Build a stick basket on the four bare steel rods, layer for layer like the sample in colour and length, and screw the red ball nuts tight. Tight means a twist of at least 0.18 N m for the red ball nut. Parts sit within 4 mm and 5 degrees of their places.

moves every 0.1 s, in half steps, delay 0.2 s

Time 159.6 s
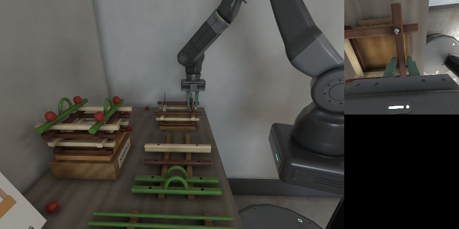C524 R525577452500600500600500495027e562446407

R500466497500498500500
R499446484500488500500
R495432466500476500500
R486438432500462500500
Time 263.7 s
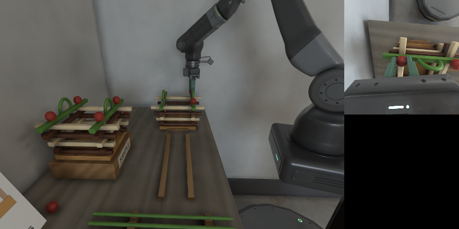C524 R526565470500600500501500400024e567445413

R500498497500546500500
hold
R500498497500502500500
hold
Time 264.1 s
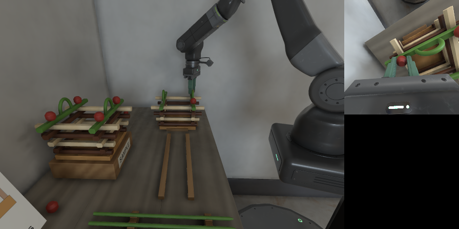C524 R526565470500600500454500411024e567445413

R500498497500500500515
R500498497500500500508
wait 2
R501498499500492500500
R503498497500460500500
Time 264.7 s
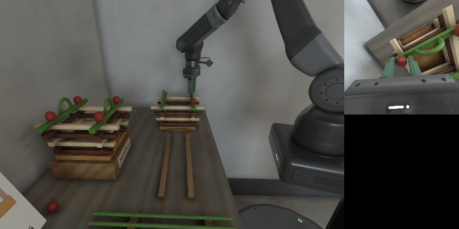C524 R526565470500600500454500411039e567445413

R503498497500426500500
R501498499500402500500
R501498499500392500500
R501500499500390500500
